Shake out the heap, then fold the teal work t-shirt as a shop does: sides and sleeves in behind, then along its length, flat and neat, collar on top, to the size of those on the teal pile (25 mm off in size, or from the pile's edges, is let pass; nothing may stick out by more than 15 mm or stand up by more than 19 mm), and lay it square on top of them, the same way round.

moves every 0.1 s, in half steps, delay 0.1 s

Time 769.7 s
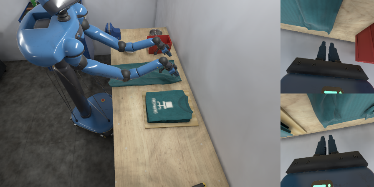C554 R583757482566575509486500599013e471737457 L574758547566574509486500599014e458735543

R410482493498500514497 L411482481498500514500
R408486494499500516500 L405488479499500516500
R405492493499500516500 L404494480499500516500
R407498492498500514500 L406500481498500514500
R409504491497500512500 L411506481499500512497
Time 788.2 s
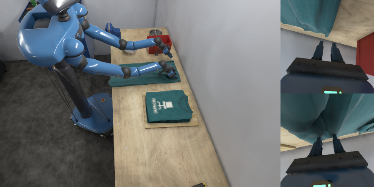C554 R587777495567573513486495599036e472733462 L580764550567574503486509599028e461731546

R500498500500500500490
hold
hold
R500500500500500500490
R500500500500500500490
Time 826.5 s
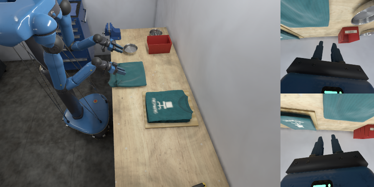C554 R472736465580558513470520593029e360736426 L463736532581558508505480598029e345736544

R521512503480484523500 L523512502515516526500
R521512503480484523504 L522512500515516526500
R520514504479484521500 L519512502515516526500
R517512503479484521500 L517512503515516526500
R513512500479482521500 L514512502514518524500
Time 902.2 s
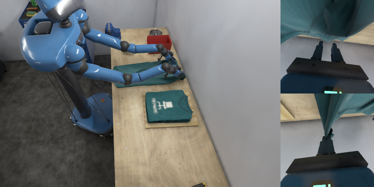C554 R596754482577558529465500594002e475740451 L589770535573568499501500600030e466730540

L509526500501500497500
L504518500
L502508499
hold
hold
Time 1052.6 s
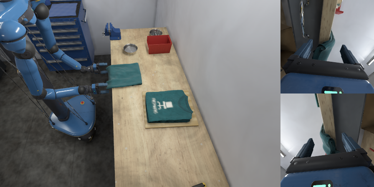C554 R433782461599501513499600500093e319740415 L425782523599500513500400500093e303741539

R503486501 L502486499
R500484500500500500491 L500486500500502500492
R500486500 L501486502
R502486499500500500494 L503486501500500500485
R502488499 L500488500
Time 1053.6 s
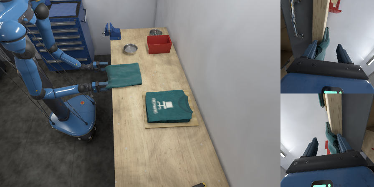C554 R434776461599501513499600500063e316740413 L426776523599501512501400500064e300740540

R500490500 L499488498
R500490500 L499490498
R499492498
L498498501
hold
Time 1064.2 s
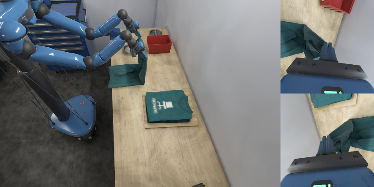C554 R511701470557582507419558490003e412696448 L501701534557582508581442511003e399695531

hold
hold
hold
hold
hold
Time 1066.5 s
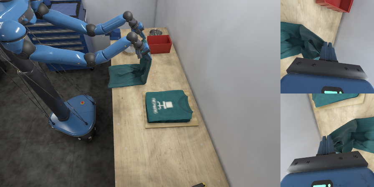C554 R521705471557582507419558490003e416689448 L511705536557582508581442511003e403687532

R509510500 L510510502
R503506501
L500498500
hold
hold
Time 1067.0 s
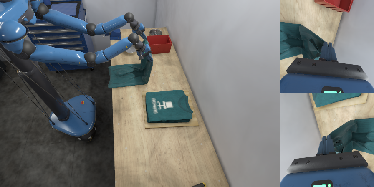C554 R523707471558581507419558490003e417688448 L513707536558581507581442511003e404686532

hold
hold
hold
R497498499 L497498499
hold
hold
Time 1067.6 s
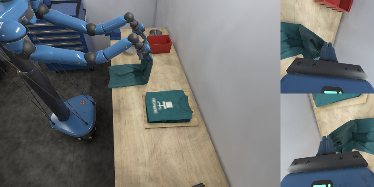C554 R523707471558581507419558490003e416688448 L513707536558581507581442511003e404686532

hold
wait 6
R490500498 L490500498502500499500
R479500497501500497500 L479500497501500497500
R467502496 L464504495
R458504496501500497500 L457504494501500497500
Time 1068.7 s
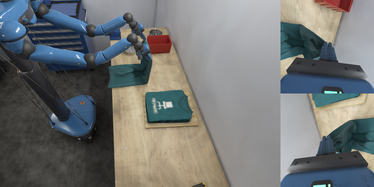C554 R521707471559581507420559490003e415691448 L511707536559581508580441510003e402689532

R455504495501500497500 L455506495500500496500
R455508495501500497500 L455508495500500496500
R458510496500500496500 L458512496500500496500
R462512494501500493500 L462514494502500495500
R462516494502500490500 L462516494503500492500
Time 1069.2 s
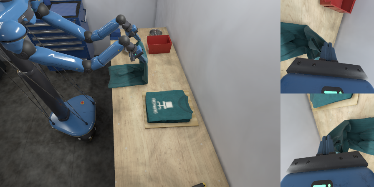C554 R509709470562578508422562490003e407705447 L499709534562578508577437510003e394704531

R462518496502500490500 L462518494502500490500
R462520496500500491500 L462520496501500488500
R464522495502500490500 L464522495501500488500
R464522495501500488500 L465522497502500490500
R464522495501500488500 L465522497502500490500
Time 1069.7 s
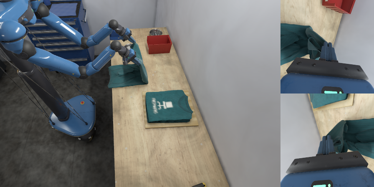C554 R499715468569572509428569491003e396718444 L489715533569572509571430509003e382717530

R464522495501500488500 L464522495501500488500
R464522495501500488500 L464522495501500488500
R464520495501500488500 L464520495501500488500
R464520495501500488500 L464520495501500488500
R464522495501500488500 L464522495501500488500
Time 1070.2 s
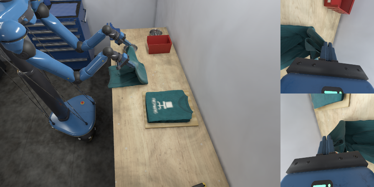C554 R489721467576564510436577492003e382729441 L479721532576564510563423508003e368728530

R465522497501500488500 L464524495501500488500
R465522497502500490500 L465524497501500488500
R467522496502500490500 L467522496502500490500
R473518495502500490500 L473516495502500490500
R480514496501500493500 L480512496501500493500
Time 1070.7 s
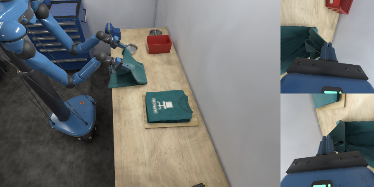C554 R479727466582556511444583493003e367736438 L469727530582556511555417507003e353736530

R488506499500500496500 L490508498
L498502501
hold
hold
hold
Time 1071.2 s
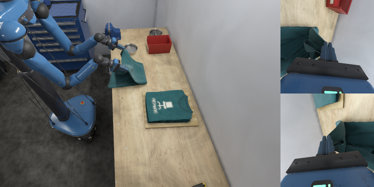C554 R477729465584553511447585493003e362738436 L467729530584553511553415507003e349738530

hold
hold
R500500500
hold
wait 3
R496500500501500497500 L495500498501500497500
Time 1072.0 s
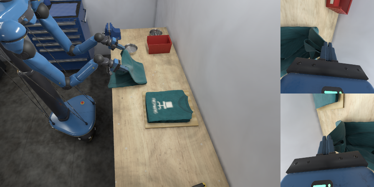C554 R477729465584553511447585493003e362738436 L467729530584553511553415507003e349738530

R490502498 L490502498500500496500
R486504498500500496500 L484506499500500496500
R481504498501500493500 L481506498502500495500
R479506497501500493500 L480506496501500493500
R480508496501498493500 L480506496501500493500
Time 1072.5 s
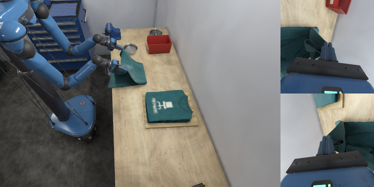C554 R474730465586550511450586494003e358740435 L464730530586550511550414506003e344739531

R481508498501498493500 L479506499501500493500
R481506498501500493500 L481506498501500493500
R481506498 L480508496501500493500
R481508498500500496500 L480506496
R481506498501500493500 L481506498502500495500
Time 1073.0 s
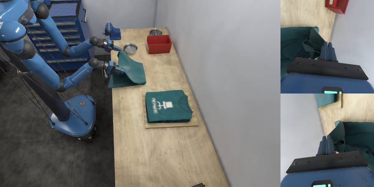C554 R469732464588545512455589494003e350741432 L459732529589545512544411506003e335741531

R481506498501500493500 L481506498501500493500
R484506499501500493500 L484504499
R488504499 L488504499500500496500
hold
hold
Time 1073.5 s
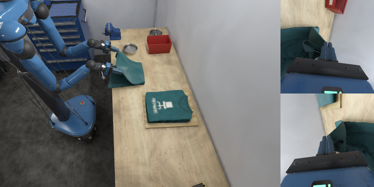C554 R464734464591541512460591495003e343742430 L454733528591540512540409505003e329742532

R500500500 L500500500
hold
hold
hold
hold
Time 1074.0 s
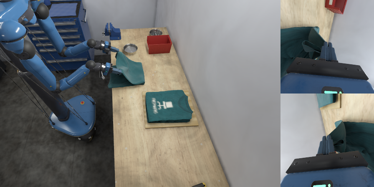C554 R464734464591541512460591495003e343742430 L454734528591540512540408505003e328742532

hold
R495504498501500497500 L496504500
R490510498500500496500 L490510498501500497500
R486516498501500493500 L485516496501500493500
R481520498500500491500 L481520498502500490500
R479522497500500491500 L479524499502500490500
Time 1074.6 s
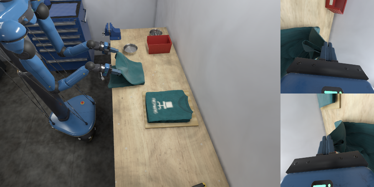C554 R462737463592537512463593495003e337743427 L452737528592537512537407505003e323743533

R479522497502500490500 L479524497500500491500
R481524498502500490500 L481524498500500491500
R481524498500500491500 L481524498502500490500
R483524497500500491500 L481524498502502490500
R483524497502500490500 L483524497500502491500
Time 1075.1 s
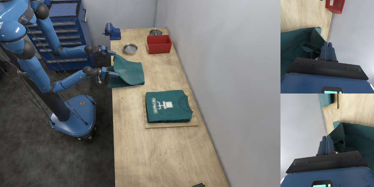C554 R457743463595530512470595496003e330743424 L447743527595530512530405504003e315743534

R481524498502500490500 L484524499500500491500
R481526498502500490500 L483524497502500490500
R483526497500500491500 L483524497502500490500
R485524496500500491500 L484526499501498493500
R485526496500500491500 L485526501501498493500
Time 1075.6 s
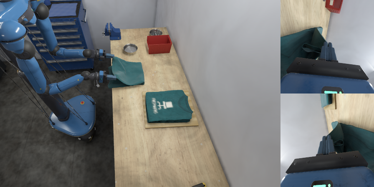C554 R452750462597521513479598497003e323742421 L442750527597521512521402502003e307742536

R486526498502500490500 L484526499500500491500
R486526498503500492500 L486526498500500491500
R486526498501500493500 L486526498503500492500
R486526498500500491500 L486526498503500492500
R486526498500500491500 L486526498500500491500
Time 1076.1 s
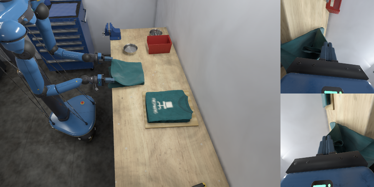C554 R448758461598513513487599498003e319741418 L438758526598513513513401501003e302741537

R486528498501500493500 L487526500500500491500
R488528497503500492500 L488528499500500491500
R488528499503500492500 L488528497501500493500
R488526499501500493500 L488526497501500493500
R490526498500500491500 L488528499501500493500
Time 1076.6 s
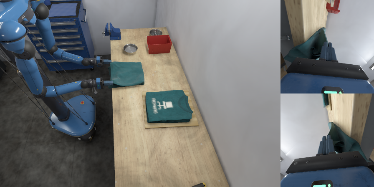C554 R444765461599506513494600499003e318741417 L435765526599507513507400501003e302741538

R490526498501500493500 L491526500501500493500
R491522500502500495500 L493520499501500493500
R494516501500500496500 L495516498
R497508499
hold
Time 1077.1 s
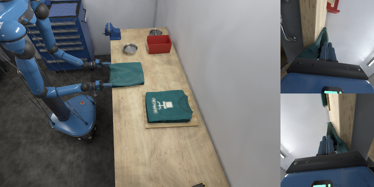C554 R442772461599500513500600500003e319741418 L432771525599501513501400500003e302741538

hold
R500498500 L498500501
L498500501499500498500
hold
hold
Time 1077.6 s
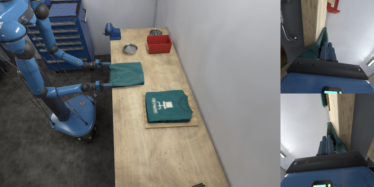C554 R442772461599500513500600500003e319741418 L432772526599500513500400500003e302741538

hold
R500498500502500499510 L502498499500500500510
R500496500502500499512 L502496499502500499512
hold
R499498503 L500498500
R499498503 L500498500
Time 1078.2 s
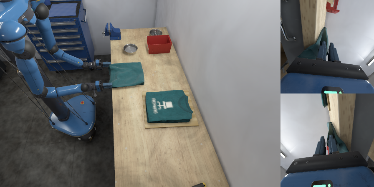C554 R442771461599500513500600500015e319741418 L432771525599500513500400500015e303741538

R498498501
R492498497 L490500498
R483500497 L481500498
R479500497 L479498497
R479500497 L479498497
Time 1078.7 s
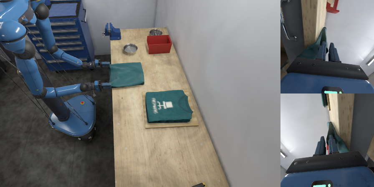C554 R440771461599500513500600500015e318740417 L430771525599500513500400500015e301741539

R479500497 L479500497
R479500497 L479500497
R479498499 L479500497
R479500499 L481500498
R479500497 L481498498
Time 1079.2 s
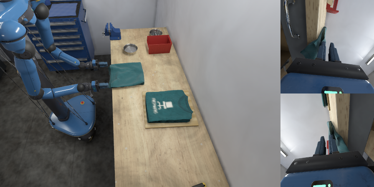C554 R434771460599500513500600500015e314739413 L424771524599500513500400500015e297740541

R479500497500500500517 L479500497500500500517
R479504499 L479506494
R479510502500502500534 L483510493500500500534
R479514502 L486514494
R480514501499500498540 L486514494500500500540
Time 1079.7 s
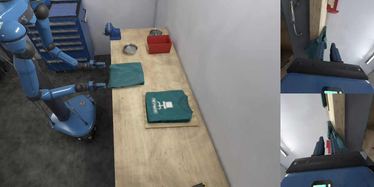C554 R428773460599500512500600500029e312738409 L419773523599500513500400500030e294739544

R480514501500500500529 L483512493500500500529
R479514503500500500524 L486512494500500500524
R487514504 L492516493
R494516505500500500510 L496518493500500500509
R498518505 L499518494
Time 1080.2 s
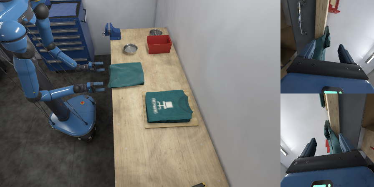C554 R423777460599500512500600500081e313738406 L415777521599500513500400500082e295738546

R499518507500498500509 L499518494500500500509
R499518507 L499516494
R498516505 L499516494
R497508504
hold
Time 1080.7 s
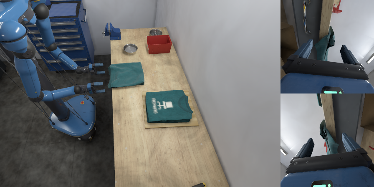C554 R423782462599499513501600500094e316738408 L415782519599500513500400500094e298739546

R500500500 L500500500
hold
R500500500500500500492 L500500500500500500492
R501494497 L500494504
R501488493500500500475 L499488507500500500476
R503484488 L499484512
R505482487500502500461 L502482513500500500464
